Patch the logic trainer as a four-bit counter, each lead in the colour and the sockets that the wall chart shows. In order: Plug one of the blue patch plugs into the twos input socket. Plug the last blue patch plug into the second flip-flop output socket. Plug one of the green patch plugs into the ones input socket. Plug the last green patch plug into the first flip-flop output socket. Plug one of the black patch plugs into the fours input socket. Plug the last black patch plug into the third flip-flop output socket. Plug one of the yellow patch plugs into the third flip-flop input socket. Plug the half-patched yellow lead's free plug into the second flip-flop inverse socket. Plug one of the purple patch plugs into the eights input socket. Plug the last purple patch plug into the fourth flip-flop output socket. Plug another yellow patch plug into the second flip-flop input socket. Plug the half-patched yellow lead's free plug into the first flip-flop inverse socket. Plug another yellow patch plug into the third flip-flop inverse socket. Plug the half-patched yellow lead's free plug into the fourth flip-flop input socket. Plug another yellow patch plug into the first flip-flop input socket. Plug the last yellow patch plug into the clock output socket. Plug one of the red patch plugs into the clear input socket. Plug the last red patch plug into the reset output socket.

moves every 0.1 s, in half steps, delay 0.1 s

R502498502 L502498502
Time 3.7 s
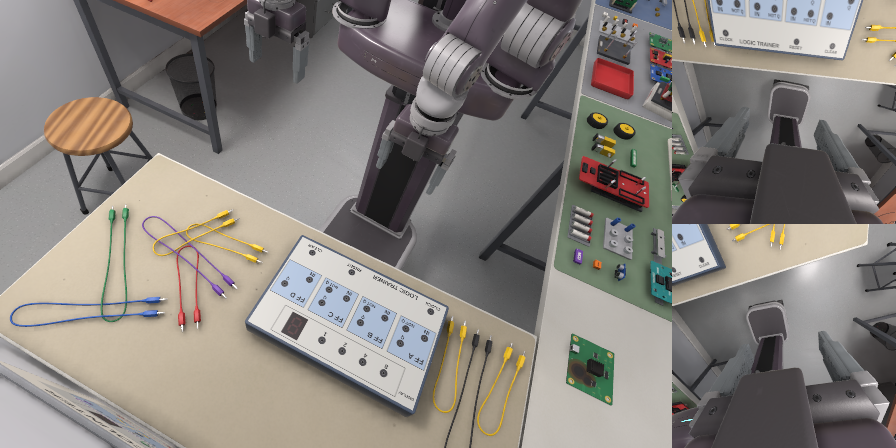C555 R485618422500600499414500551094e517514464 L548630369500600499415500552094e582522403

B502497505
B509489518
B517478535
B525469550
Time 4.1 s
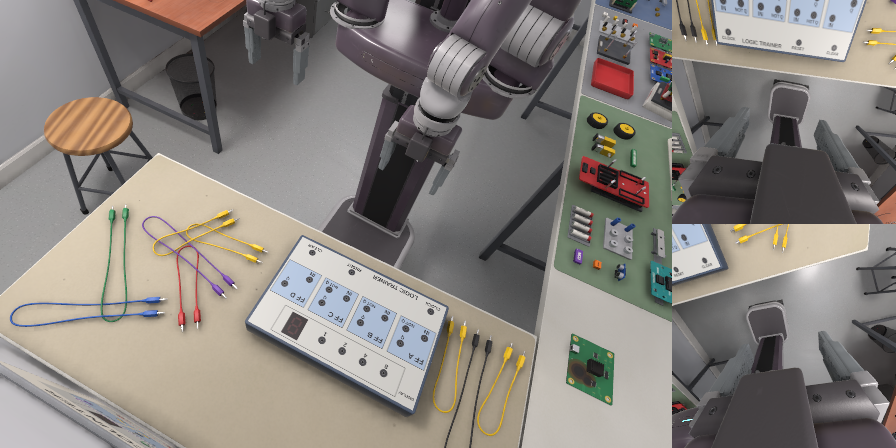C555 R485617419499600499412500548094e514514462 L550630368499600499413500549094e581522403

B530463560
B533461565
B533461565
B529465559
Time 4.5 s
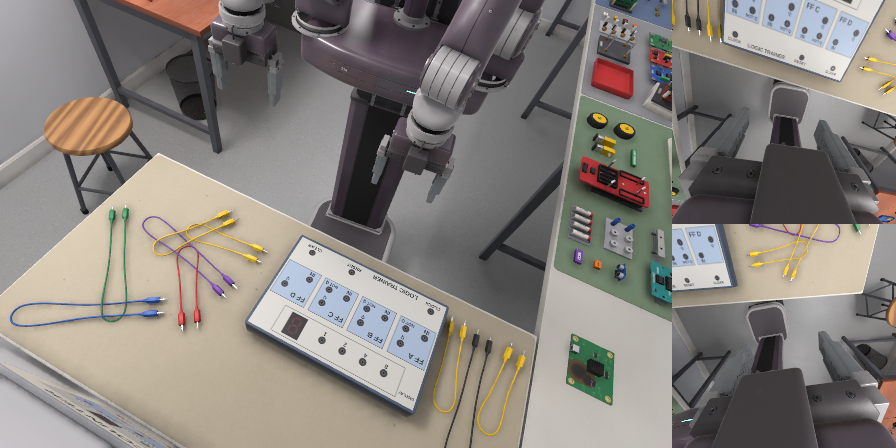C555 R473618399500600499405500531094e497514448 L546630360500600499405500532094e573522401

B523472548
B516480533
B508490515
hold
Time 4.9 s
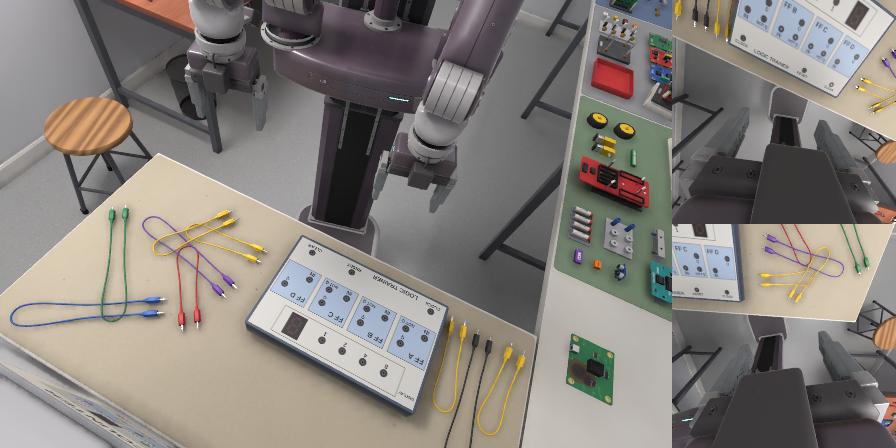C555 R469618383500600500402500519094e485514434 L546630354500600499402500520094e567522399

hold
hold
hold
hold
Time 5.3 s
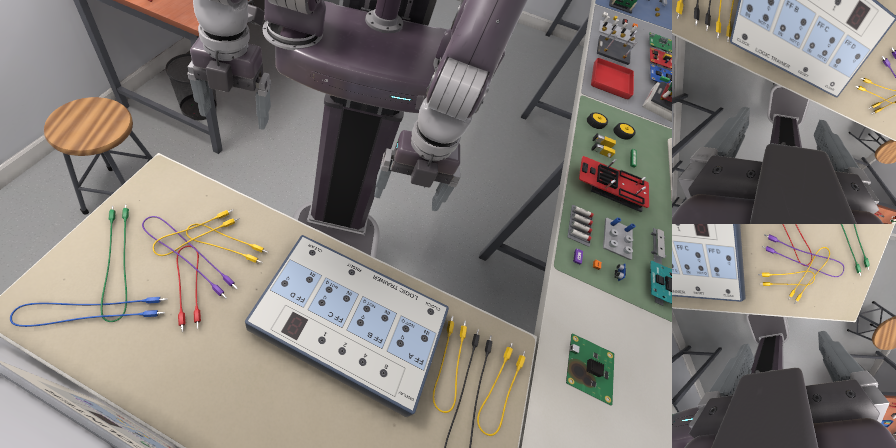C555 R470617384500600499402500519094e485514433 L547630355500600499402500520094e567522398

hold
hold
hold
R494504490498508500460 L510494484490504504500
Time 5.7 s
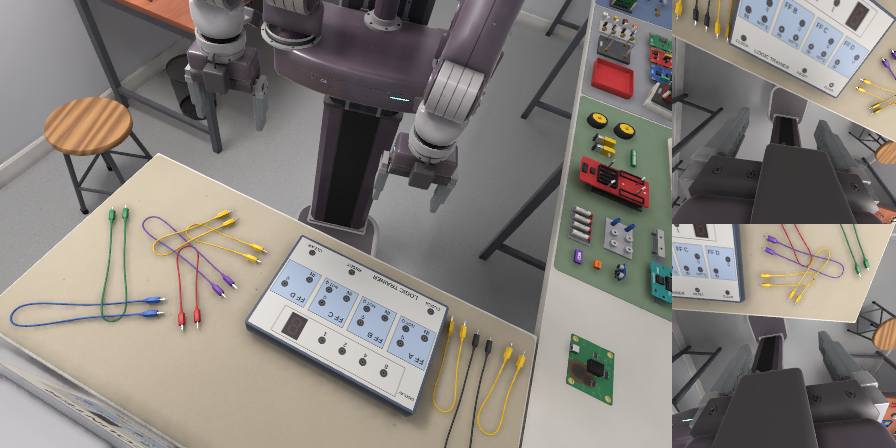C555 R469618383500600500402500519094e484514433 L547630355500600499402500520094e567522398

R484512472498518500460 L516490460480510510500
R472522452498530500460 L522486432468518514500
R462528438496540500500 L528480414458522518500
R454534426494548500500 L532476408452522518500
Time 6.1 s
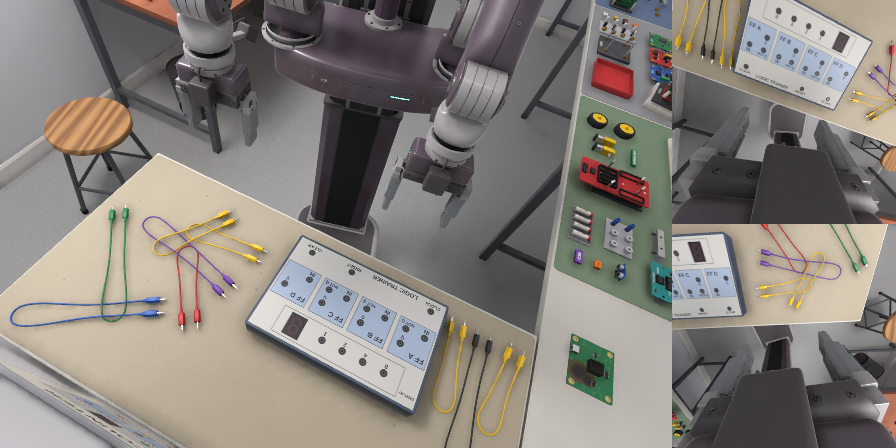C555 R465621376500600499406501535089e482517427 L550628344491598482405496530094e570521399

R448536418492552500464 L536474412452520514500
R446538416490554498500 L530478432462514508500
R444540414490556498500 L522484454472510504500
R442540412492556498500 L512490476484506502500
